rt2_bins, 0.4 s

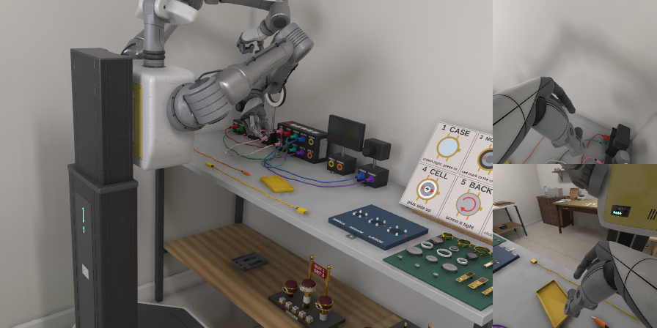R 463 -49 159, 16 -56 -81, -96 -28 0, 10, tips 17 32 122, 18 70 124, 7 47 81, -11 43 71. L 648 279 396, 40 42 -81, 72 -70 0, 16, tips 16 -28 123, 18 -74 124, 7 -47 80, -11 -43 71. Base. Camera -717 -1392 655, 60 73 -32, 78 -62 6

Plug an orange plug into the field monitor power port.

0 120 164 89 128 129 106 229 128 128 128 128 128 128 128 128 128 128 128 128 128 128 128 128 128 128 216 128 128 128 128 128 128 128 128 128 128 128 128 128 128 128
